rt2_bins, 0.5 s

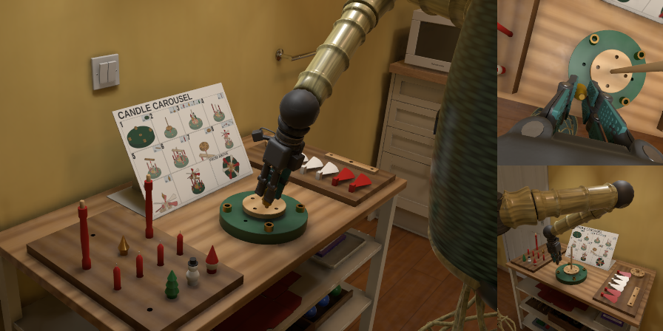R 563 -236 145, 26 -6 -96, -25 -97 -1, 19. Base. Camera 143 893 752, 36 -84 -41, -91 -41 6

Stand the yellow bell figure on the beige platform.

0 130 68 108 128 128 128 255 128 128 128
